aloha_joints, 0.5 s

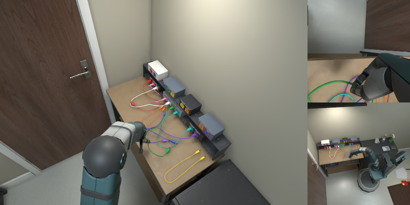R joints 44 29 114 16 -89, 403 -373 90, -22 -62 -75, 71 43 -56, 0, tips 15 42 124, 17 52 126, 6 44 67. Torso joints 619. Base. Camera 6 -141 977, 54 -35 -76, -52 -85 3
[0.761, 0.515, 1.993, 0.283, -1.554, 0.00, 0.015, 0.042, 0.124, 0.017, 0.052, 0.126, 0.006, 0.044, 0.067, 0.619, 0.000, 0.000, 0.000]

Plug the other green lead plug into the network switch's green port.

[0.676, 0.641, 1.941, 0.208, -1.593, 0.00, 0.016, 0.045, 0.123, 0.017, 0.046, 0.124, 0.006, 0.044, 0.067, 0.619, 0.000, 0.000, 0.000]
